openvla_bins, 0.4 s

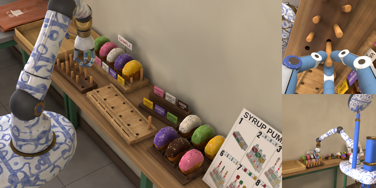R -247 -135 1909, -4 79 62, 84 -31 45, 8, tips 0 -12 146, 10 5 146, -10 6 146. Base. Camera 1170, 3 -79 -61

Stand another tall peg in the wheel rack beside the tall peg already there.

162 126 79 128 128 128 0 128 128 128 128 128 128 128 128 128 128 128 128
